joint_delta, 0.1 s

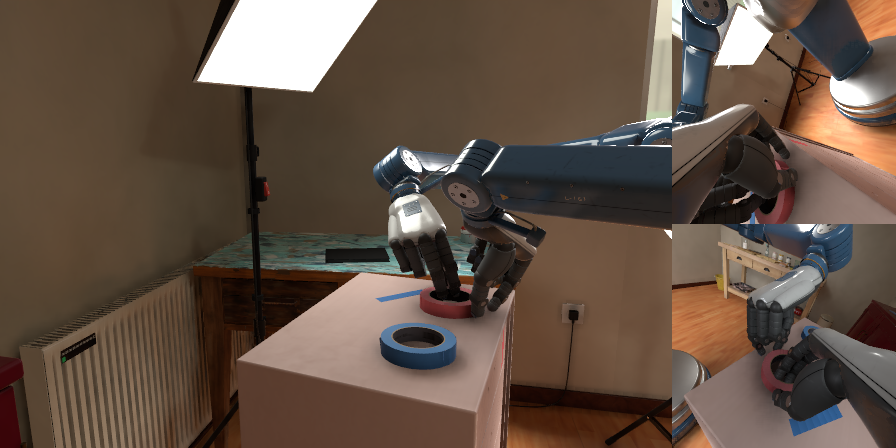R joints -17 80 18 112 119 -70 -33, 515 -447 877, -21 24 -95, 61 79 7, 14, tips 21 50 175, 33 86 177, 8 85 177, -14 60 79, -31 59 72. L joints 87 -8 -89 74 125 -76 -103, 518 -340 873, 4 -31 -95, 99 12 0, 9, tips 22 -44 177, 22 -86 179, 9 -62 105, -14 -57 94, -31 -55 85. Torso joints 247. Camera 1172 228 1177, -51 -84 -19, -86 52 -1

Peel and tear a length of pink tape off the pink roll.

R500500500500500500500486t502526490i498487495m500488494r500500499l501500500 L500500500500500500500494t499497500i501506500m500500500r500500499l501500499
